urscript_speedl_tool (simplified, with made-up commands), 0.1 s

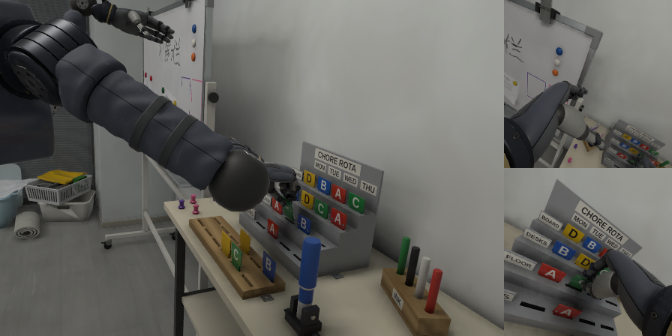R 113 338 955, 34 92 19, 87 -39 29, 0, tips 14 39 124, 23 50 126, 7 53 125, -10 42 56, -22 42 51. L -285 -71 1223, 83 49 -27, -38 15 -91, 96, tips 15 12 123, 21 -106 124, 4 -106 125, -13 -107 122, -28 -104 102. Base. Camera 468, 2 26 97, 100 -7 0

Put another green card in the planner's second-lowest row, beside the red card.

right: speedl(in_tool([-0.004, -0.011, 0.029, 0.00, 0.02, 0.03]), a=5)
right: rq_move(255)
right: set_thumb([0.000, 0.000, 0.000])
right: set_index([0.000, 0.000, 0.000])
right: set_middle([0.000, 0.000, 0.000])
right: set_ring([0.000, 0.000, 0.000])
right: set_little([0.000, 0.000, 0.000])
left: speedl(in_tool([0.000, 0.000, 0.000, 0.00, 0.00, 0.00]), a=5)
left: rq_move(0)
left: set_thumb([0.000, 0.000, 0.000])
left: set_index([0.000, 0.000, 0.000])
left: set_middle([0.000, 0.000, 0.000])
left: set_ring([0.000, 0.000, 0.000])
left: set_little([0.000, 0.000, 0.000])
set_base([0.000, 0.000, 0.00])
